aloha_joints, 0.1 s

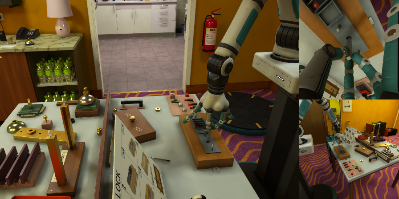R joints -29 33 113 -2 35 -60, 486 236 129, 0 -2 -100, 0 100 -2, 8, tips 0 -11 146, 99 -33 140, 7 10 146, -8 10 146, -99 -33 140. Torso joints 775. Base. Camera 810 996 662, -9 -88 -47, -99 11 -1
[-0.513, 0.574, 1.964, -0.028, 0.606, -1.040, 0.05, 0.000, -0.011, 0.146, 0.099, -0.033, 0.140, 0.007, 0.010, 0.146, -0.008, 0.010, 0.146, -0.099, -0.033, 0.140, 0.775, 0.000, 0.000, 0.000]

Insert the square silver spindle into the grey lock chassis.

[-0.514, 0.583, 1.956, -0.032, 0.609, -1.039, 0.00, 0.000, -0.006, 0.144, 0.103, -0.034, 0.137, 0.004, 0.006, 0.143, -0.004, 0.006, 0.143, -0.103, -0.034, 0.137, 0.775, 0.000, 0.000, 0.000]
